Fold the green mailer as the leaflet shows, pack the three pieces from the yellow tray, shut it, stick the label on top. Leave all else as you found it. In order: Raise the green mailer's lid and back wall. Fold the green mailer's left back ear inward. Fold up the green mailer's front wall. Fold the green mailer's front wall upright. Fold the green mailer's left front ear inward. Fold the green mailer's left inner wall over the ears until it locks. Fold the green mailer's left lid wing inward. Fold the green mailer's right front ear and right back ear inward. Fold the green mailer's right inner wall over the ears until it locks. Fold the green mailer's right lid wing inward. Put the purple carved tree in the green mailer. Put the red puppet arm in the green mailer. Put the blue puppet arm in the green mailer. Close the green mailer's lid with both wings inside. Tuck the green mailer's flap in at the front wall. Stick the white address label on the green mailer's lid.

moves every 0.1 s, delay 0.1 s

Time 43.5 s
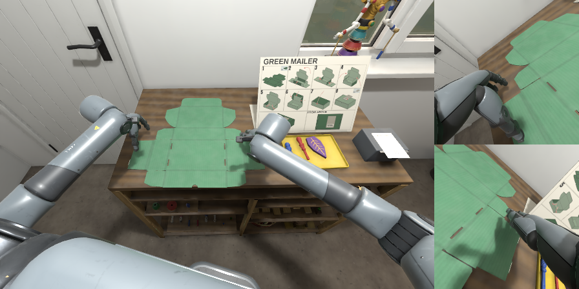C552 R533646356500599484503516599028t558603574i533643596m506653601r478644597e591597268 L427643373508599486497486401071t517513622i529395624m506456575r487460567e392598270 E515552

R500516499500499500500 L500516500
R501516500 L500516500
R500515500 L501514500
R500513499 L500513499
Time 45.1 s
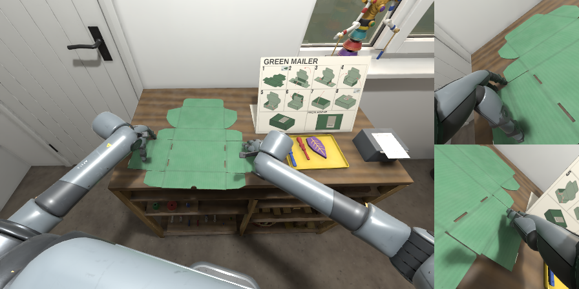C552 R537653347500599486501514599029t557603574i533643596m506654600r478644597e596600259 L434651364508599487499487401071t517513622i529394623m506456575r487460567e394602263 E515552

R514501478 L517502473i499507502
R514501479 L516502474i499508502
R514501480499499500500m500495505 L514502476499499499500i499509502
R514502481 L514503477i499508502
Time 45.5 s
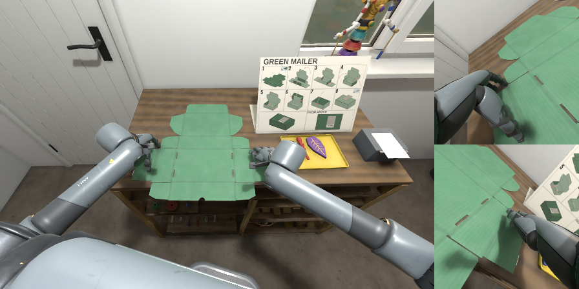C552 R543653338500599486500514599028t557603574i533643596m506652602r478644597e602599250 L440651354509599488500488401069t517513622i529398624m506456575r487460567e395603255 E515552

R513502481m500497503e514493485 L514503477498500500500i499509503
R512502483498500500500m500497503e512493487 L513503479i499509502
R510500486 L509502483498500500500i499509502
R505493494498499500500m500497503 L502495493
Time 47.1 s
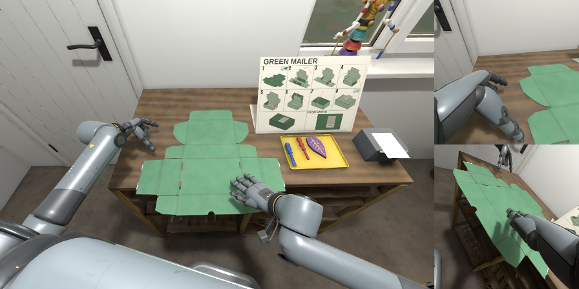C552 R524650302497600501449498586026t557603574i533643596m506650606r478644597e611595228 L437643378561579509517498402071t517513622i529395624m506456575r487460567e401608260 E515552

R478502471504486502500m500503496e500501489 L492499528505494485500
R481502474504487502500e500501491 L493500527505494485500
R483502477503489502500e500501492 L493500525505495486500
R487502481502491502500e499501494 L495500520504496489500
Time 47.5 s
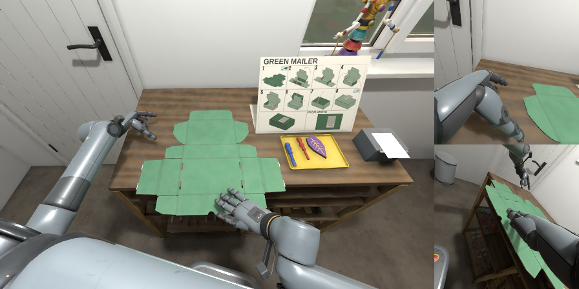C552 R515650290494600506433491574026t557603574i533643596m506649606r478644597e611595223 L435643390576562519525499403071t517513622i529395624m506456575r487460567e405610267 E515552

R490501486502494501500e500500496 L496499515503496492500
R495500493501497501500e500500499 L498500508
R498500497m500499500
Rm500503496
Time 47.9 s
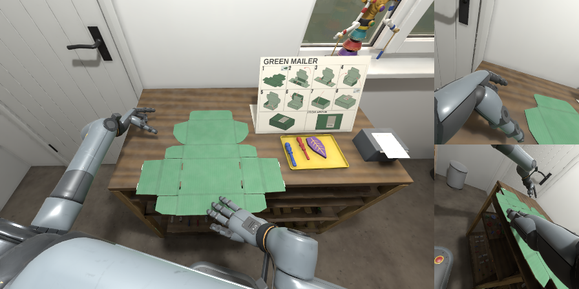C552 R512650287492599508429489570026t557603574i533643596m506649607r478644597e611596222 L434642394580556523528500404071t517513622i529395624m506456575r487460567e407611270 E515552

hold
R500501501 L500500500500500499500
R498507500500500499500 L502503502501501497500
R495513499500501499500 L505505504502502495500
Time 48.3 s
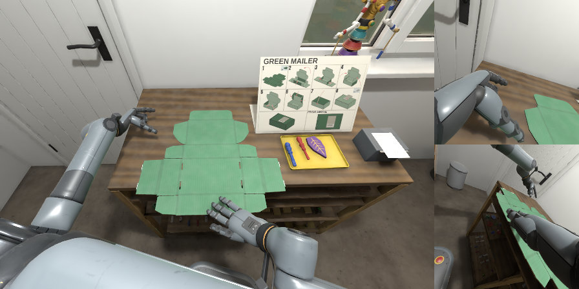C552 R511652287492599508429489570026t557603574i533643596m506649606r478644597e610596222 L435643395581554523528500404071t517513622i529395624m506456575r487460567e407611271 E515552

R497518499 L506506505502503494500
R499520500 L507507505502503493500
R500520500 L507507506502502492500
R500519499499500500500m500503495 L507507506502502493500
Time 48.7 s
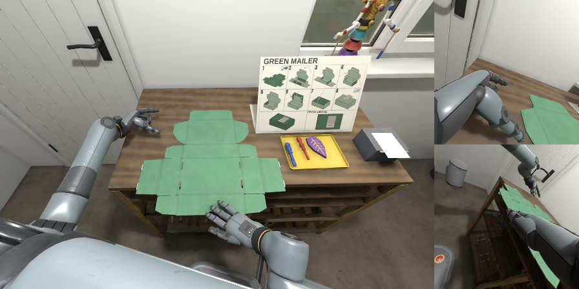C552 R511659287493599508430489570027t557603574i533643596m506650605r478644597e608599221 L438645397586546521524500403071t517513622i529395624m506456575r487460567e409611274 E515552

R500518500m500503495 L506506505502503494500
R500515500m500503495 L506504504501502495500
R500509500m500503495 L514503503500501497500
Rm500503495 L523501502
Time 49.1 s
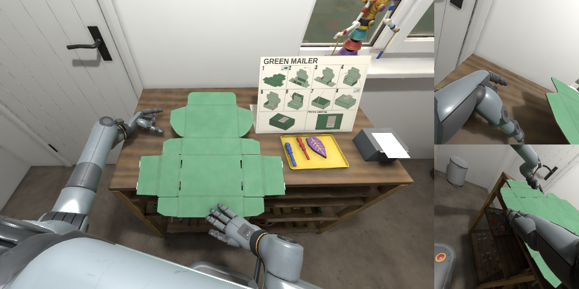C552 R511666287493599507430490570027t557603574i533643596m506651604r478644597e606602220 L442647399591537519521500402071t517513622i529395624m506456575r487460567e414612279 E515552

Rm500503495 L529500503
Rm500502494 L532501503
Rm500502494 L529501503
R500499500m500501497r500499501 L522500503e505501501
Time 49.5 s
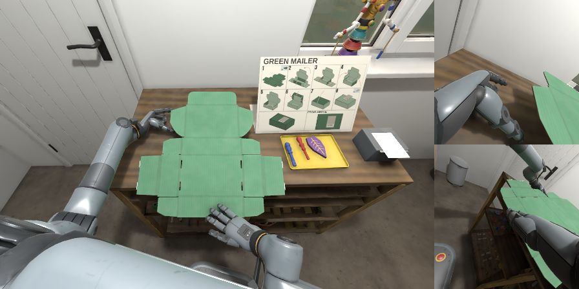C552 R510666287493599507430490570028t557603574i533643596m506653600r478645596e606602220 L455647400591538519521500402071t517513622i529395624m506456575r487460567e418614279 E515552

R500491500m500500501 L513500501e502500501
R500481501m500500502 L504500500
R499471504m500498503
R497467510500501500500m500499502
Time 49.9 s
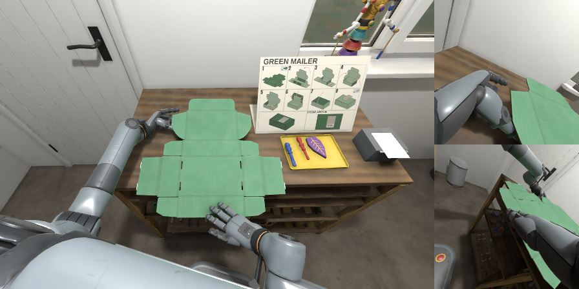C552 R510658287493599507430490571028t557603574i533643596m506653601r478644597e608600221 L459648400591537519521500402071t517513622i529395624m506456575r487460567e419615279 E515552

R493475524501503500500
R489486538501504501500e490508532
R485495543501505501500
R484501543501505501500
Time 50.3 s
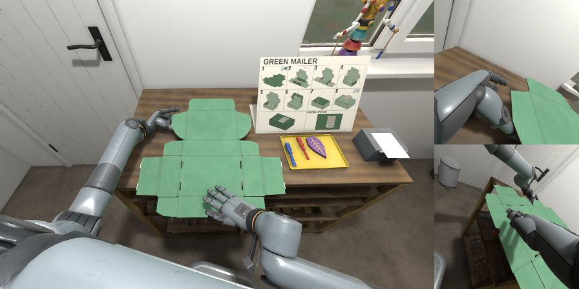C552 R506651301493599509434489574028t557603574i533643596m506653602r478644597e604603234 L458648400591537519521500402071t517513622i529395624m506456575r487460567e419615279 E515552

R486506535501505501500
R489508527502504501500
R492513517502503501500
R496519508
